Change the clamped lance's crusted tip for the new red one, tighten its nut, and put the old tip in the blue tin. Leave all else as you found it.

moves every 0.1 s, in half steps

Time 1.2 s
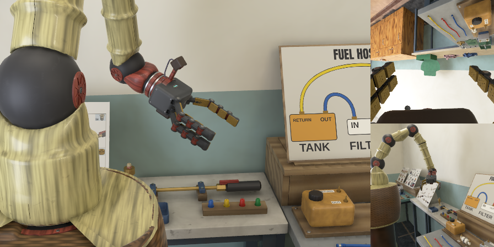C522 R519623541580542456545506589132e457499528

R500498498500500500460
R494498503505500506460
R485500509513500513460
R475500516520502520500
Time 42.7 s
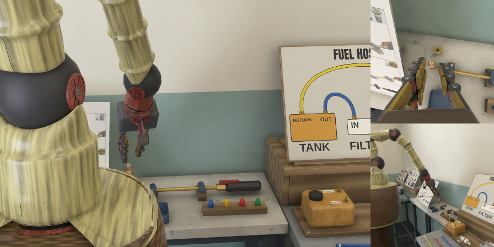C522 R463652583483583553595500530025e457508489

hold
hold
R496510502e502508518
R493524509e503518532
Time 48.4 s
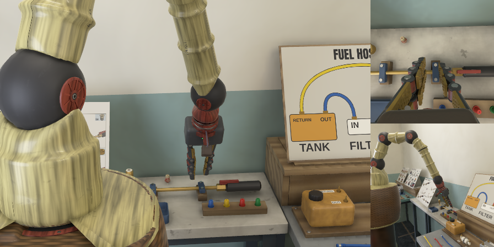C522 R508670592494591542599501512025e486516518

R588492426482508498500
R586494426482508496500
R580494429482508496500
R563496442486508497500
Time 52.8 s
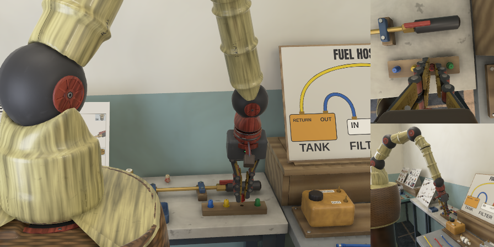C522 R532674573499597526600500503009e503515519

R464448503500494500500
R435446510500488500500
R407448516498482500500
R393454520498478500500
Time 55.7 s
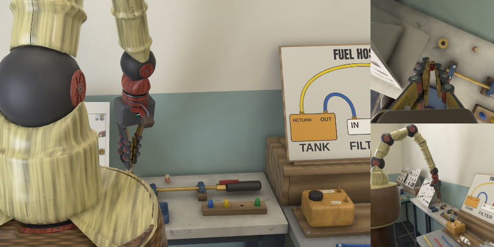C522 R461659589487597522586500551009e460499526

R500502496500494500500
R500504498500488500500
R500506500500478500500
R500506498500468500500
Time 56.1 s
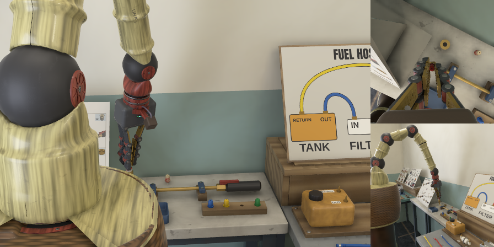C522 R461661589485597521581500559009e461501527

R502504498502466500500
R502504498502468500500
R500502498500480500500
hold
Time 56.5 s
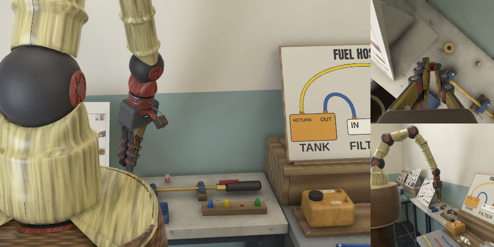C522 R461662589480597517566500575009e463503527

hold
R500502496500500500519
hold
hold
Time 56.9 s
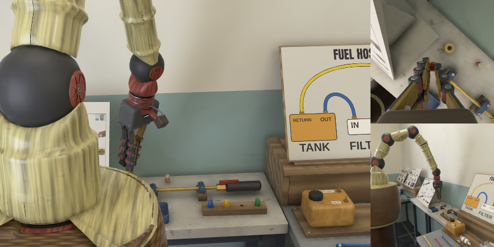C522 R461662589480597517565500576009e463503527

hold
hold
hold
hold
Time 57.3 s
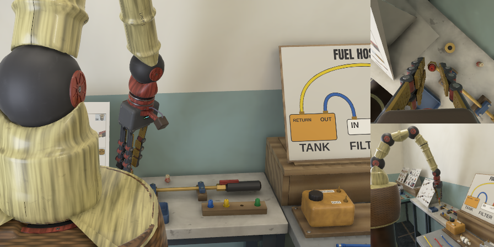C522 R461662589480597517565500576028e463504528

R500496498
R500494498
R500480498
R502464500500498500513
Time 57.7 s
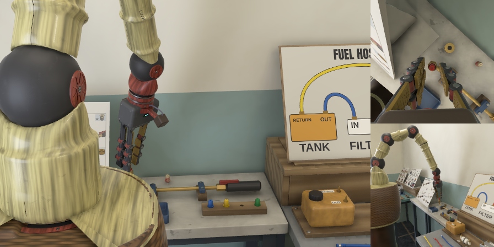C522 R461660589480597517565500576028e463503527

R519454506500490498500
R535456515500476498500
R545470534500454498500
R544490546498436498500
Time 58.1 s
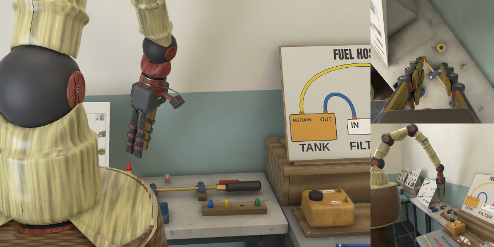C522 R467652593479597513550499587034e466500526

R513518555498428500500
R479542554500430502500
R457564538502446502500
R454572524502464502500
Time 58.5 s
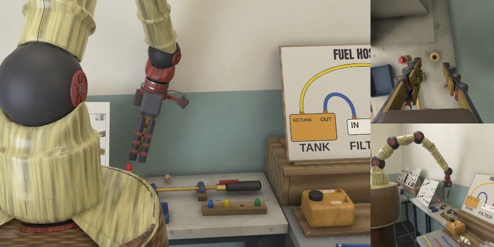C522 R465664605474597499499501600041e467514538

R467562509502480500500
R484542501
R496520498504500500500
Re506508520
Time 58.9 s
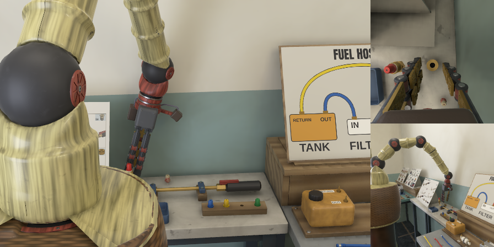C522 R462672606474597498492500600041e465523542

Re506502520
hold
R500500498
R500510496
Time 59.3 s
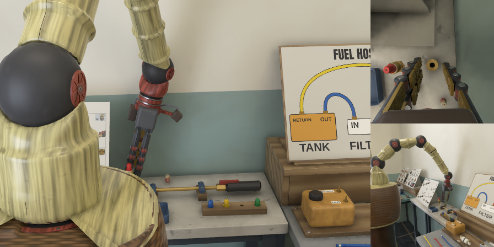C522 R462673606474597498493500600041e465523543

R500522496
R500532498500500502500
R500538498
R500534496500500500500
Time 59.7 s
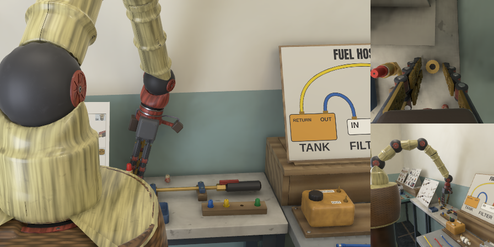C522 R462680606473596498493500600041e466529545

R500522498
R498510496
hold
hold
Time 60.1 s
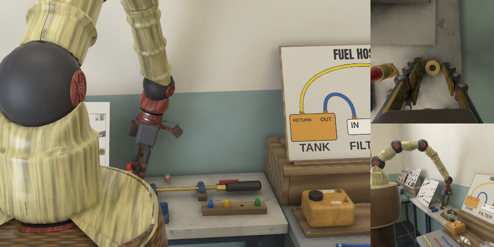C522 R462683606474596498493500600041e466531546

R500496498500500500460
hold
hold
R500498498
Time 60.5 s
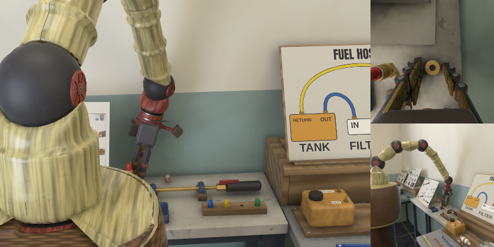C522 R462683606474596498493500600038e466532546

hold
hold
hold
hold
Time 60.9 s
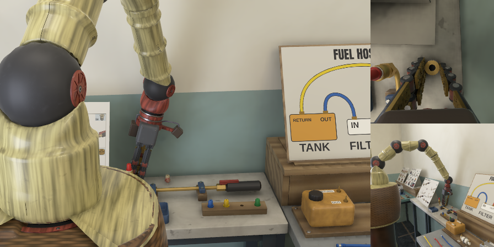C522 R462684606474596498493500600028e466532546

hold
hold
hold
hold
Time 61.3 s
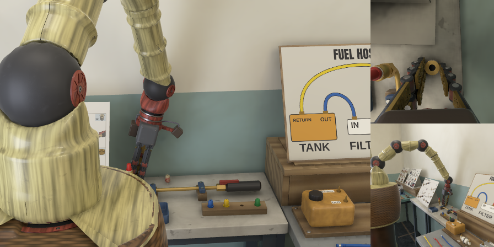C522 R462684606474596498493500600027e466532546

hold
hold
R498494498
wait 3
R500478498
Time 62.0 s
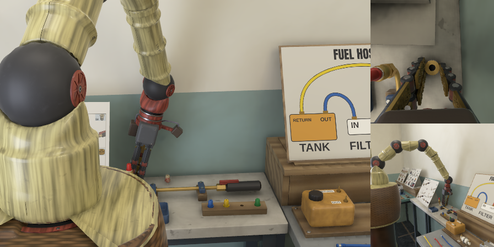C522 R462683606474596498493500600027e466531546

R500454498
R500426496500498500500
R499408490500492500500
R501394488500484498500
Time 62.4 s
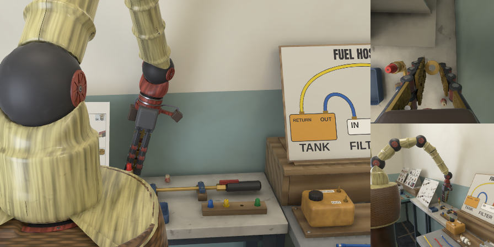C522 R462672606474597498492499600027e465520542

R498390482500474498500
R498394474500456498500
R499404462500438496500
R498438454498424498500
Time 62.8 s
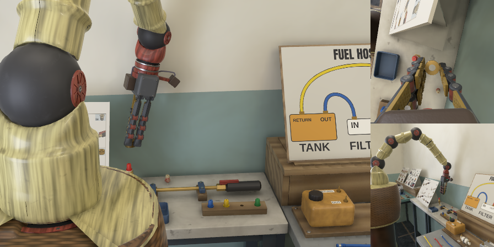C522 R462650601477597493466498594027e462504533

R496476450496418500500
R496522456496428502500
R499552468496448502500
R500560480498472500500
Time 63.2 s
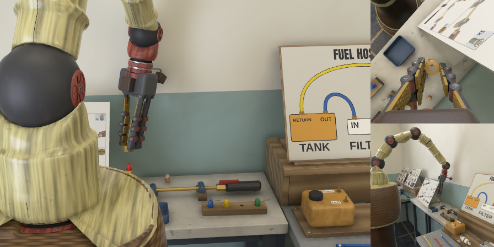C522 R461650591484597479420500560027e460506535

R501546494500490500500
R500532496
R499524494
R500512496
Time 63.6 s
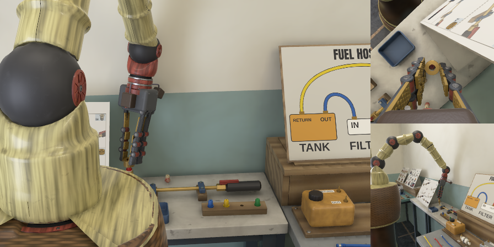C522 R461659591485596478417500556027e460512538

hold
hold
R500498500
hold
